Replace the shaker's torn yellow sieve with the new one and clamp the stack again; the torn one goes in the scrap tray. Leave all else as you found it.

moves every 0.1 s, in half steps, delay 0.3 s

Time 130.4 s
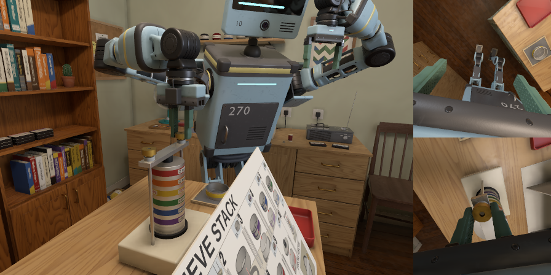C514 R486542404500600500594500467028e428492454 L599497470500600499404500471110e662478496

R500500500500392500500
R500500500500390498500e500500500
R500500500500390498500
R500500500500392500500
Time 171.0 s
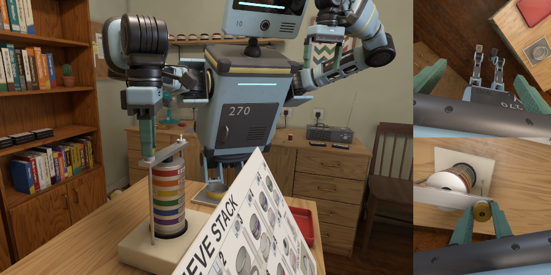C514 R473542371500600500514500401029e442496441 L599497469500600499404500471110e662478496

R499500498500390498500
R499500498499392498500
R499500498499392498500
R499500498499390498500
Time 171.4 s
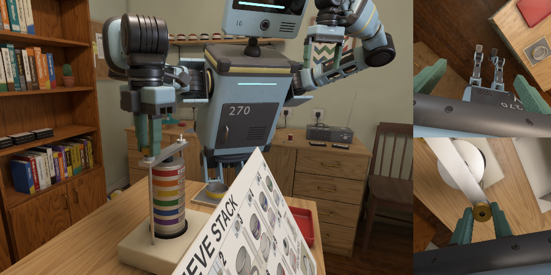C514 R472542371500600501583501444029e442497441 L599497470500600499404500471110e662478496

R499500498499390498500
R499500498499392498500e498498501
R499500498499392498500
R499500498500390498500
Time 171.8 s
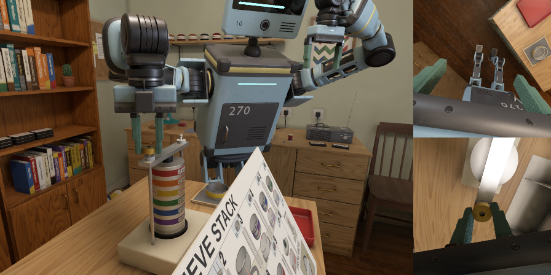C514 R472542371500600501597500523029e442498441 L599497470500600499404500471110e662478496

R499500498500390498500
R499500498500392498500
R498500500500392498500
R498500500500390498500e497496503
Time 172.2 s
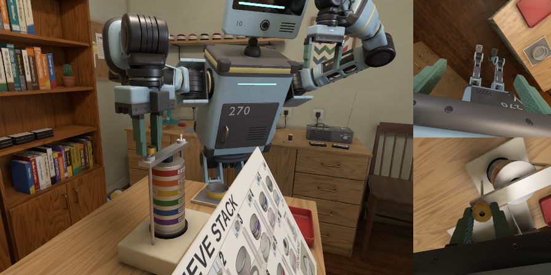C514 R473542371499600500548500588029e442498441 L599497470500600499404500471110e662478496

R499500498500390498500
R499498498500392500500
R499498498500392500500
R499498498500390498500
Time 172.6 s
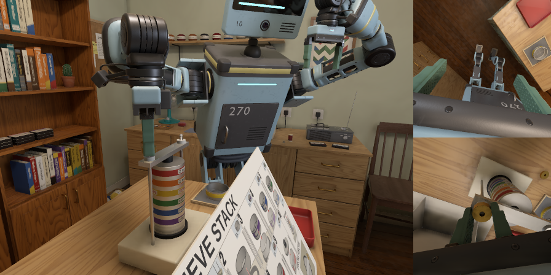C514 R473542371500600500467500595029e442498441 L599497469500600499404500471110e662478496

R499498498500390498500
R499498498498392500500
R499498498498398500500e500496500
R499498498500436500500
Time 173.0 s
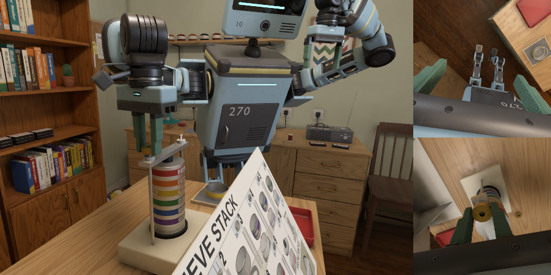C514 R473542371500600501408500540029e442499441 L599497470500600499404500471110e662478496

hold
hold
hold
R500500500500500500500
